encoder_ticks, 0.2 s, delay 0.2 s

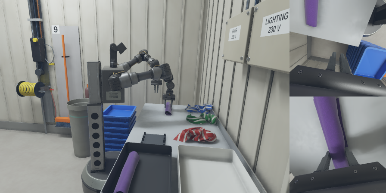R joints 104 -1 -115 80 -67 21 99, 543 -25 31, -4 1 -100, 96 -29 -5, 44. L joints 123 27 -119 116 -66 20 69, 476 204 127, 0 0 -100, -96 29 0, 13. Torso joints 625. Base. Camera 72 -1623 558, 15 96 -25, 99 -15 1
3233,2039,736,2961,1288,2284,3169,44,3443,2358,696,3370,1297,2279,2830,13,625,0,0,2048

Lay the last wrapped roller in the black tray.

3200,2002,685,2756,1257,2541,3001,41,3443,2359,696,3370,1297,2279,2830,13,625,0,0,2048
